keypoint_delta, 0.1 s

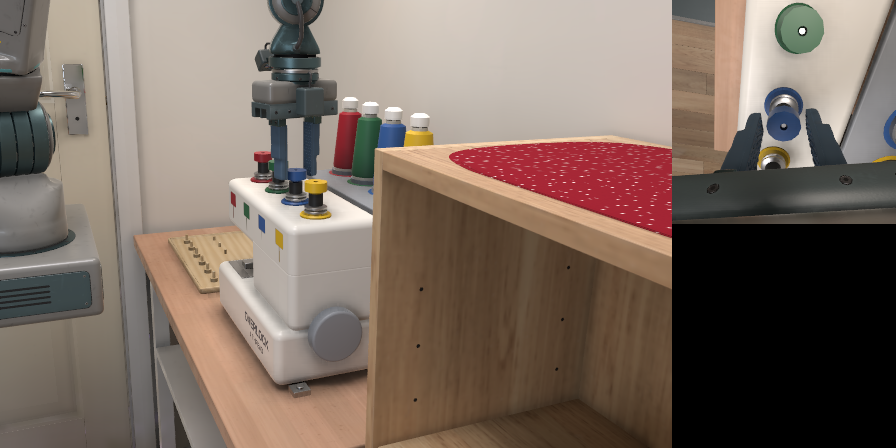R -52 187 937, 0 100 0, 79 0 62, 38. Camera 1160, 0 27 96, 100 -2 0

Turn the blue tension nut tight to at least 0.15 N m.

R500500500530500524470500477
